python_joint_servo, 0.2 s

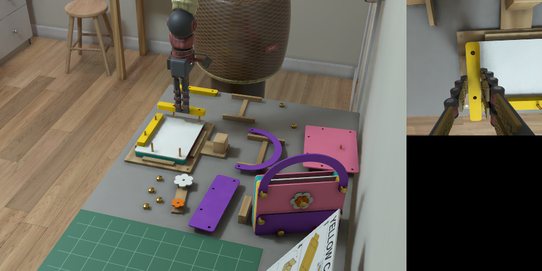R joints 57 31 39 83 0 27 82, 338 -473 88, 0 1 -100, 65 -76 -1, 23. Torso joints 357. Base. Camera 1582 -1210 973, -69 45 -57, 55 84 0
arm.servo_j([0.996, 0.536, 0.684, 1.455, 0.005, 0.471, 1.437])
arm.gripper.move(0.023)
torso.move(0.357)
base.move(0.000, 0.000, 0.000)

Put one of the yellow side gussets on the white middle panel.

arm.servo_j([1.000, 0.545, 0.688, 1.450, 0.022, 0.460, 1.426])
arm.gripper.move(0.022)
